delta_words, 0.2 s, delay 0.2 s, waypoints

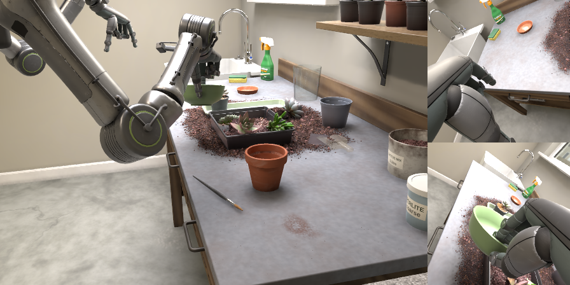R -52 269 1125, 1 98 22, 6 -22 97, 0, tips 18 47 147, 28 64 149, 8 63 149, -12 52 67, -26 49 60. L -373 180 1568, 0 100 0, -66 0 -75, 83, tips 18 13 147, 18 -124 147, 7 -52 89, -11 -47 79, -25 -47 71. Camera 451, -1 36 93, 100 4 0

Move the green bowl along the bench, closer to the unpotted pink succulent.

R left 49 down 38 away 82 tipnear 1 ccw 7t501513495i498491497m498492496r500500500l501500501 L right 0 tipaway 0 open 1t500500500i501500500m500500500l501501500
